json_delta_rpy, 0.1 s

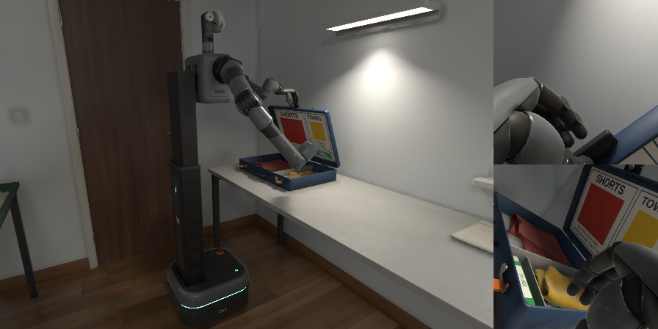R 361 -405 159, 25 36 -90, 53 73 43, 39, tips 17 19 123, 26 75 125, 6 75 124, -15 75 121. L 626 -43 465, 49 -2 -87, -87 1 -49, 19, tips 17 -29 124, 25 -65 125, 6 -65 124, -14 -63 121. Base. Camera -612 -1503 561, 50 83 -26, 86 -51 0

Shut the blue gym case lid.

{"left": {"grip": 0.18}}
